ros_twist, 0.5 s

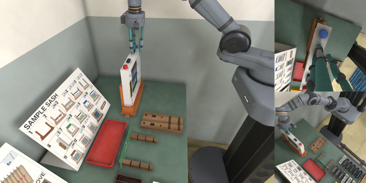R 628 -233 1074, 2 0 -100, -56 -83 -1, 37. Base. Camera 478 600 1468, 14 -76 -64, -99 -15 -3

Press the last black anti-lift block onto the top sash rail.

twist: {linear: {x: 0.001, y: 0.000, z: 0.029}, angular: {x: 0.00, y: 0.00, z: 0.00}}
gripper: {position: 0.028}
cmd_vel: {linear: {x: 0.000, y: 0.000}, angular: {z: 0.000}}
